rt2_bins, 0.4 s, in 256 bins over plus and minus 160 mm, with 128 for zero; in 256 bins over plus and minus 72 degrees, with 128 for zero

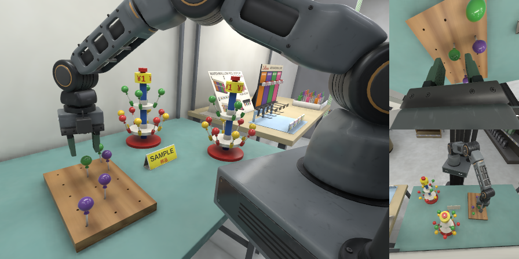R 491 398 117, 1 1 -100, 9 -100 -1, 44. Base. Camera -72 400 365, 81 -49 -34, -49 -87 7

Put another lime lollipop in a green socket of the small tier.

0 126 128 110 128 122 128 136 128 128 128
